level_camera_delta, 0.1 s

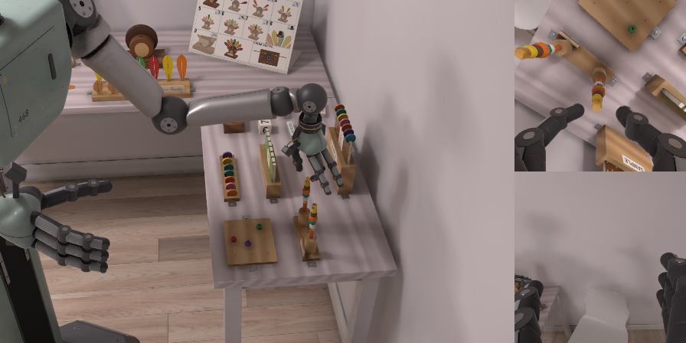R -216 683 693, 97 18 13, 14 -2 -99, 126, tips 0 -75 145, 23 74 147, 0 74 147, -23 74 147. L 162 1127 1340, 2 100 0, -65 1 76, 35, tips 0 27 145, 23 -102 129, 0 -26 146, -23 -102 129. Base. Camera 1334, 2 64 76, 100 -3 0

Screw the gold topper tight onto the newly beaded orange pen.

R499500500500500500500 L469488502499500489501t500500500i500501501m500500501r500500500 B500500500
